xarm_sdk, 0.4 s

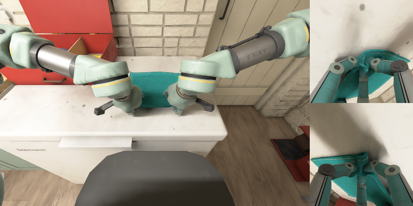R 446 -78 20, 47 6 -88, -47 86 -19, 8, tips 0 -13 144, 9 5 142, -10 6 143. L 436 81 21, 47 -4 -88, 44 88 19, 7, tips 0 17 144, 8 1 146, -10 0 147. Base. Head 0 48. Camera 104 0 401, 67 0 -75, 0 -100 0
right.set_servo_cartesian([446.3, -77.8, 20.0, -167.7, 25.7, -145.9])
right.set_gripper_position(45)
right.move_thumb(0.0, -13.4, 143.9)
right.move_index(8.5, 5.3, 142.5)
right.move_middle(-10.0, 6.3, 143.2)
left.set_servo_cartesian([436.2, 80.8, 20.5, 167.7, 25.8, 148.0])
left.set_gripper_position(42)
left.move_thumb(0.0, 17.2, 143.6)
left.move_index(7.8, 0.7, 146.2)
left.move_middle(-9.6, 0.2, 147.2)
base.move(0.0, 0.0, 0.0)
head.move(0.0, 48.0)

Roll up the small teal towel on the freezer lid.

right.set_servo_cartesian([443.8, -78.9, 21.9, -169.0, 23.8, -146.5])
right.set_gripper_position(59)
right.move_thumb(0.0, 5.9, 132.1)
right.move_index(-14.3, -8.5, 124.6)
right.move_middle(13.7, -7.6, 124.6)
left.set_servo_cartesian([433.6, 81.8, 22.1, 168.9, 23.9, 148.8])
left.set_gripper_position(155)
left.move_thumb(0.0, -0.4, 134.0)
left.move_index(-27.2, 15.7, 117.2)
left.move_middle(27.0, 15.4, 117.4)
base.move(0.0, -0.1, 0.0)
